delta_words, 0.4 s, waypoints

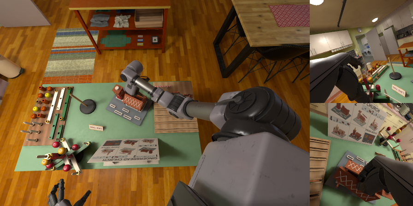R -123 806 397, 16 94 29, -55 34 -77, 1, tips 15 38 124, 21 55 125, 5 54 125, -12 42 57, -28 39 51. L -324 607 -137, -28 82 50, 79 49 -37, 96, tips 15 12 123, 26 -105 124, 5 -106 125, -16 -106 122, -40 -102 103. Base. Head -59 69. Camera 1001, 0 93 36, 100 0 0

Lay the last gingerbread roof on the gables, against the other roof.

R left 12 down 18 away 9 ccw 10 tipright 3 close 1t502516493i499491496m500493497r500499500l500500500 L right 0 tipaway 0 B500500500 E500500
